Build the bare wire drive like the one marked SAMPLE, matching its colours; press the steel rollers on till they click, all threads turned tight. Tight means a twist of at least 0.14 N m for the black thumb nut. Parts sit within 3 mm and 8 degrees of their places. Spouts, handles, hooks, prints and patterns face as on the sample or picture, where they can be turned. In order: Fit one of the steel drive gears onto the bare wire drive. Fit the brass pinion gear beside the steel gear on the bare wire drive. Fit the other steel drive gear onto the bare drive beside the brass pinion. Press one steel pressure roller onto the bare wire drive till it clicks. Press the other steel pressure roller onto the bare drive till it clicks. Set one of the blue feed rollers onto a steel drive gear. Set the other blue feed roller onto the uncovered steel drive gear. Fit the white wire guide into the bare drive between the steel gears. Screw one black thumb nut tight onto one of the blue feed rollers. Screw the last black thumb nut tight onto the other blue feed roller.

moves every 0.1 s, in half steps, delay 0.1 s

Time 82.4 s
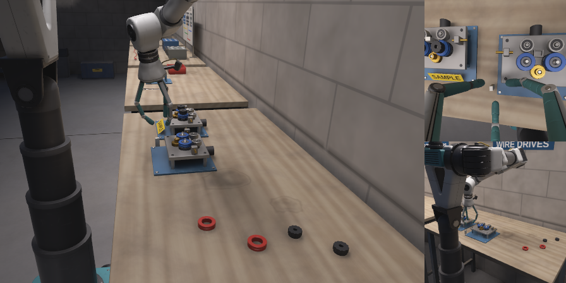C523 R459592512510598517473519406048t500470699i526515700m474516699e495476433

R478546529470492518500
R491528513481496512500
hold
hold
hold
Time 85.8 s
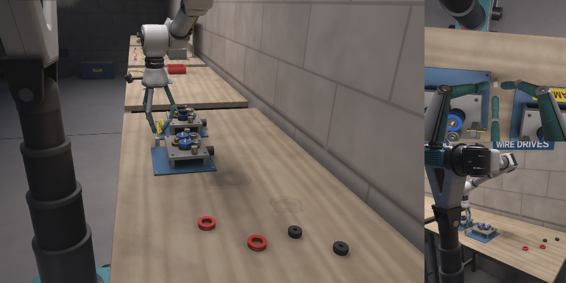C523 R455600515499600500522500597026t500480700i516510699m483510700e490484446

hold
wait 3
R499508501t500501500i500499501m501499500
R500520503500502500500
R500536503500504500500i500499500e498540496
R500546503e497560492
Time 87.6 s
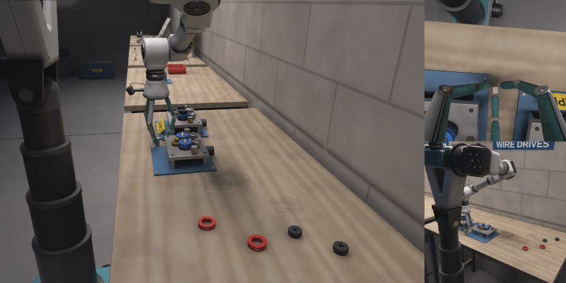C523 R456610515500600500524500597023t500482700i516509699m485509699e489494445

Rt500506500i496498500m504498500
Rt500506500i496498500m504498500
Rt500506500i496498500m504497500
Rt500506500i496498500m504497500
Rt500500499i500499500m504497500
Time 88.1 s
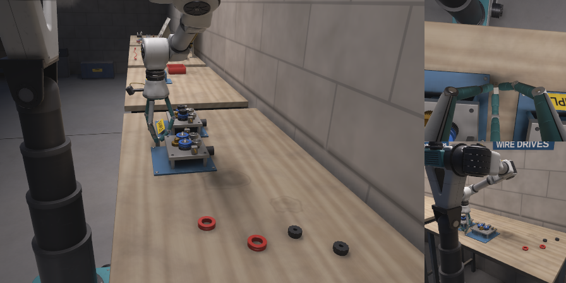C523 R455610515500600500524500597010t500490700i511507700m490506700e489494445

Rt500504498i496497498m504498498
Rt500509496i490494496m509495496
Rt500513495i485491493m512494494
R499496501t500512496i485491494m512493495
R499484501500504500500i485490494
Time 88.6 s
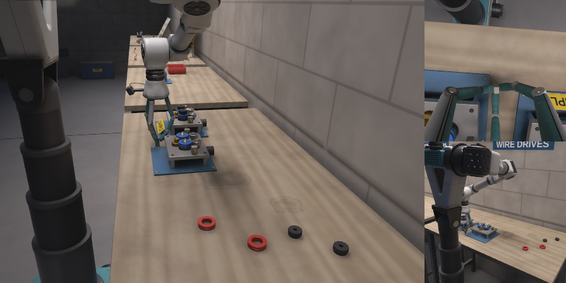C523 R456610515500600500524500597007t500492699i510507699m492505699e489494445

R499466501500512500500
R501440499500534500500
R505416494500556500500
R516402485500578500500
R527402476500590500500
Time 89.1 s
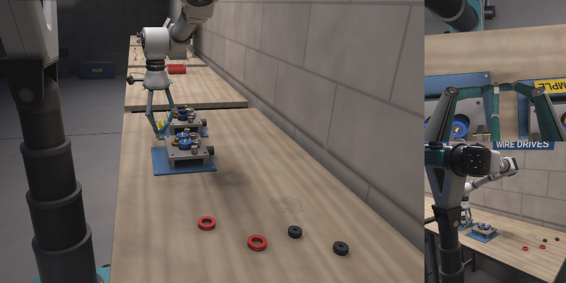C523 R456600515500600500543500590007t500492699i510507699m492505699e491489444

R540412466500598500500
R551426457500602500500
R560444450497602500500i486489493m512494495
R567458445499602501500
R574470441500602500500
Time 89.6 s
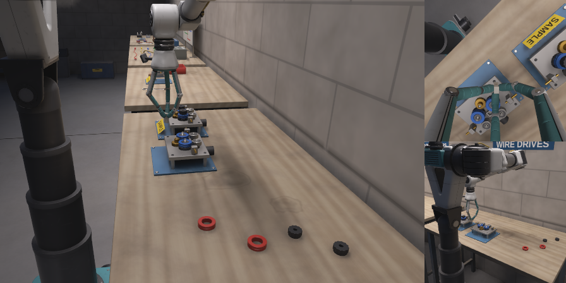C523 R467584506500600500593500537006t500492699i510507699m493505699e496478429

R578480436500602500500i487489494e515476416
R580496435499596499500
R576514439497586500500
R556538454500562500500
R536558470500538500500
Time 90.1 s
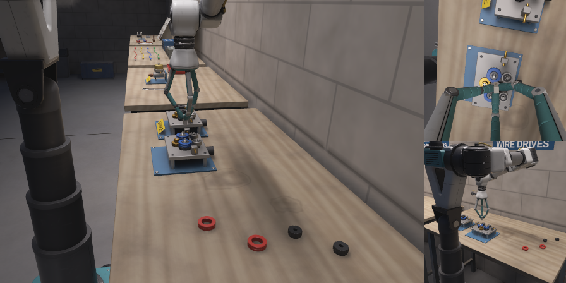C523 R482584494500600500597500476006t500492699i511506699m493505699e499476414

R516558485
R506548497
R499530501
hold
hold
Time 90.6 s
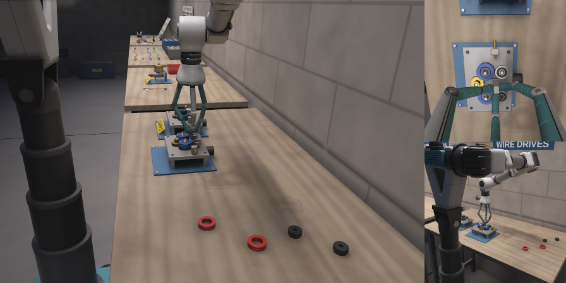C523 R485593492500600500595500468006t500492699i511506699m493505699e499481414

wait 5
R496496502
hold
hold
R497498503
hold
hold
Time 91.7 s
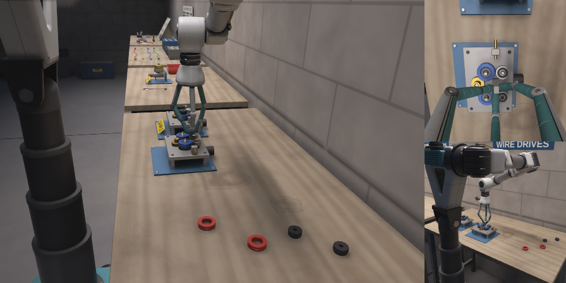C523 R485593492500600500595500469006t500492699i511506699m493505699e499481414

R497500500500502500500
R496504502500506500500t501510497i486489494m510494496
R496506502
R496510502
R499512501
R499512501500502500500
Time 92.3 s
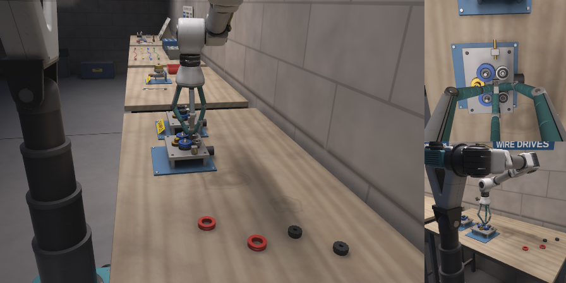C523 R484594492500600500594500466007t500492699i511506699m493505699e499482414

R499512501
R497512500
R497514500
R497514500
R499514501
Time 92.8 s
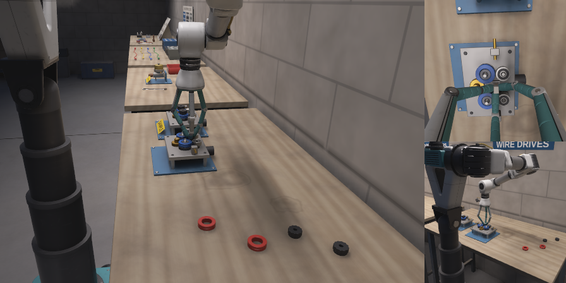C523 R484597492500600500594501465007t500492699i511506699m493505699e499484414

hold
hold
R499498501
hold
hold
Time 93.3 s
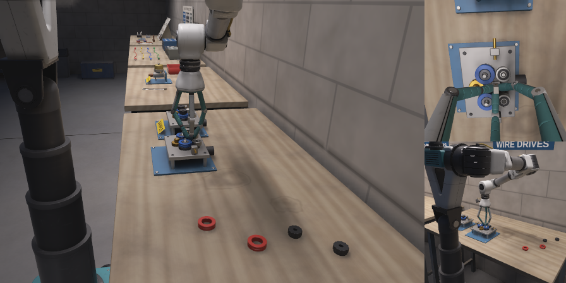C523 R484597492500600501594500465007t500492699i510506699m493505699e499484414

R497500503
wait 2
R497498503t501509497i488491495m508495497
R497494503t500504499i495496498m503498499
R497482503t500499500i501500500m499500500
R497466500500500497500t500499500i501500500m499501500
